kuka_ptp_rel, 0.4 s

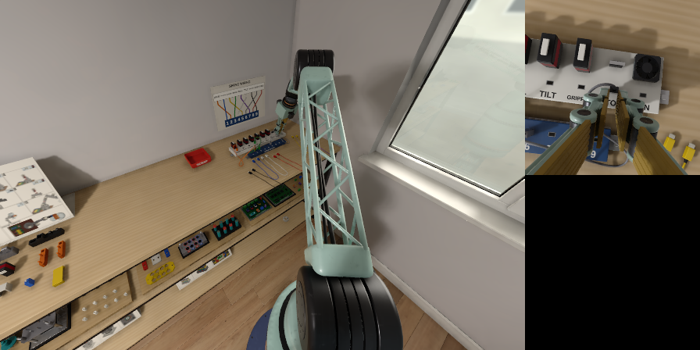R joints 39 65 56 17 45 -50, 946 -656 66, 34 0 -94, -1 -100 0, 11. Torso joints 166. Base. Camera 46 160 752, 59 -44 -68, -60 -80 0

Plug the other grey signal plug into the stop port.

PTP_REL {A1 -0.07, A2 0.32, A3 0.03, A4 0.07, A5 -0.34, A6 -0.05}
GRIP(0.0)
